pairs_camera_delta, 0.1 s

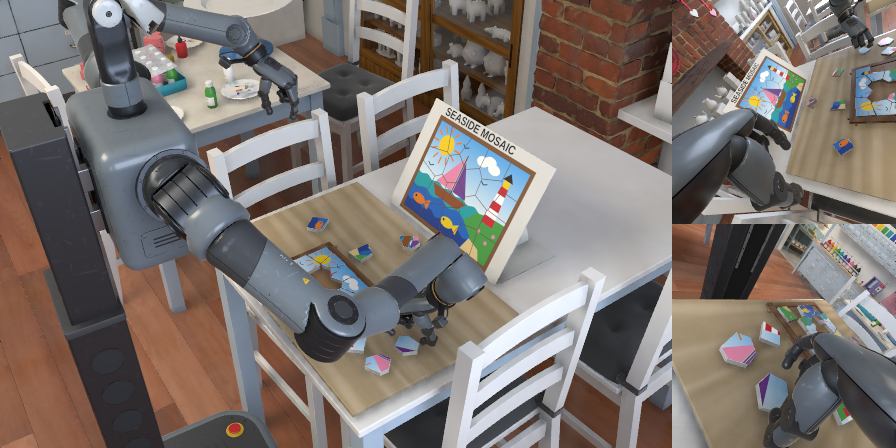R 150 234 1576, 4 80 60, -84 -30 45, 34, tips 17 12 111, 27 80 112, 6 44 75, -13 40 67. L -135 -281 1886, 5 80 59, -96 -13 26, 30, tips 16 -15 124, 26 -78 125, 6 -44 75, -13 -40 66. Base. Camera 1903, -6 -80 -59

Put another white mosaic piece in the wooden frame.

R: position x=-1 y=+5 z=+3 rotation rx=-0.1 ry=-0.3 rz=+0.4 grip=+1 thumb thumb_x=+0 thumb_y=+0 thumb_z=+0 index index_x=+0 index_y=+0 index_z=+0 middle middle_x=+0 middle_y=+0 middle_z=+0 ring ring_x=+0 ring_y=+0 ring_z=+0 | L: position x=+0 y=+0 z=+0 thumb thumb_x=+0 thumb_y=+0 thumb_z=+0 index index_x=+0 index_y=+0 index_z=+0 middle middle_x=+0 middle_y=+0 middle_z=+0 ring ring_x=+0 ring_y=+0 ring_z=+0 | base forward=+0 left=+0 turn_left=+0.0
